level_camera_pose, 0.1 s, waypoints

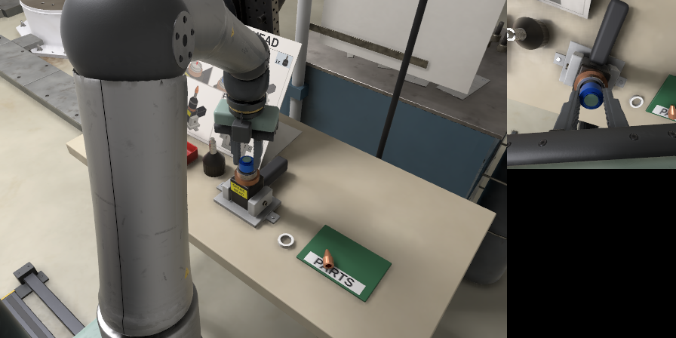R -11 546 617, 0 100 0, 97 0 -24, 30. Camera 674, 0 68 73, 100 0 0
R497637404500600500597500476030

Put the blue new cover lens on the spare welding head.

R497638404500600500597500477000
